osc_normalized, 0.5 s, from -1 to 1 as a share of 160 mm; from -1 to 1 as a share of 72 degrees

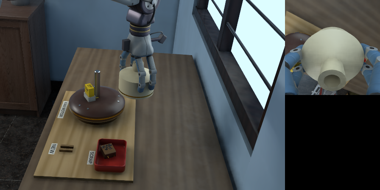R 796 439 1030, 1 0 -100, 48 -88 0, 98, tips 18 -58 147, 18 57 147, -18 57 147, -18 -57 147. Camera 766 -454 1523, 5 85 -53, 100 -1 7

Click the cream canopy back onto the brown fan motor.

[-0.591, 0.410, 0.142, 0.000, 0.000, 0.000, -0.32, 0.000, 0.000, 0.000, 0.000, 0.000, 0.000, 0.000, 0.000, 0.000, 0.000, 0.000, 0.000]
